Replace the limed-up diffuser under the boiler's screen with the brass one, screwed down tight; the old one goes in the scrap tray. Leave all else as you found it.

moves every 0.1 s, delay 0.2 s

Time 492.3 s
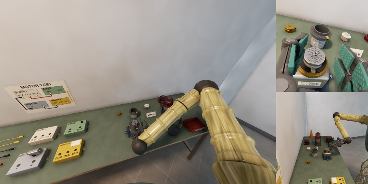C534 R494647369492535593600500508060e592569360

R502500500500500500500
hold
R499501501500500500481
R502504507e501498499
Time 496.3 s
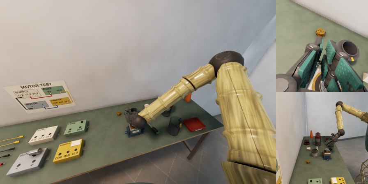C534 R474638376461564566586500551009e588524349

R468521497480497488500e429466490
R476529498481497488500e433479492
R484536499482497488500e442495497
R487540499483498489500e464520511
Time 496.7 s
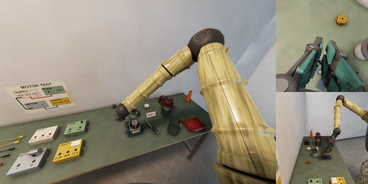C534 R459647375473587542583500556009e557509346

R488543499483498488500e480543523
R489547499482497487500e485556527
R488548498482497488500
R490545497486498490500
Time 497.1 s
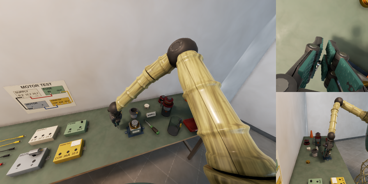C534 R453666374489598516581499559009e544525353

R495538498493499495500
R499528499498499498500
R501517499
R501510499
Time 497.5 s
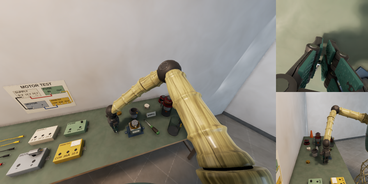C534 R451683374498600502579500561009e539543359

R500506500
R500504500
hold
hold
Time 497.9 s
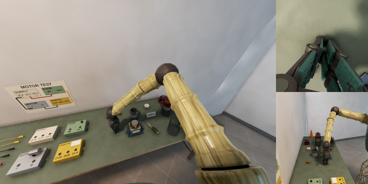C534 R451686374499600502579500561009e538545360

R500501500500500501530
hold
hold
hold
hold
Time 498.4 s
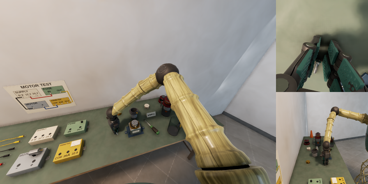C534 R451685374498600502579500561038e538546360

hold
hold
hold
hold
